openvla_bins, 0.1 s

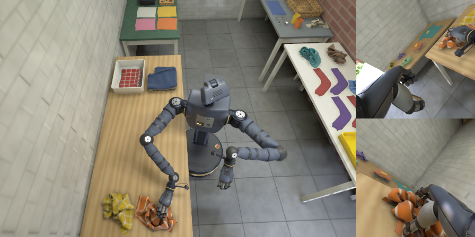R -82 607 1242, -21 92 33, -26 27 -93, 91, tips 15 -5 125, 21 101 125, 4 101 125, -13 102 122, -28 101 104. L 265 389 1194, -2 60 80, 27 -77 58, 52, tips 15 -13 124, 21 -80 125, 4 -81 125, -13 -80 122, -27 -82 110. Base. Camera 1423, -1 -53 -85

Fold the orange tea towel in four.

129 124 132 128 128 128 255 128 128 128 128 128 128 128 128 128 128 128 128 128 128 128 128 128 128 128 128 128 139 128 128 128 128 128 128 128 128 128 128 128 128 128 128 128 128 128 128
